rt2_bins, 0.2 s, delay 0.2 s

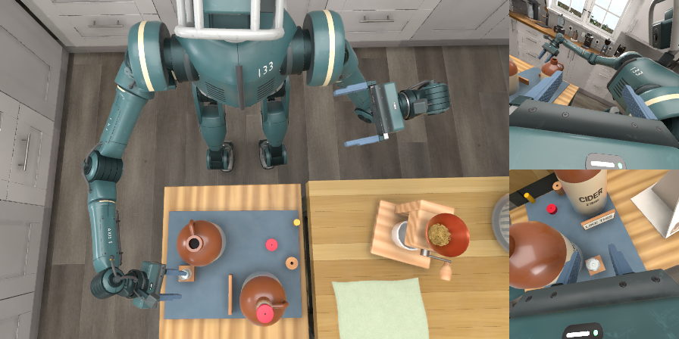R 621 -217 166, 17 63 -76, 97 -25 1, 52. L 249 237 425, 12 -99 -7, -98 -13 18, 110. Base. Camera 502 5 1111, -21 2 -98, 7 100 0

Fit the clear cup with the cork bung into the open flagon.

0 122 127 107 128 128 128 146 128 128 128 128 128 128 0 128 128 128
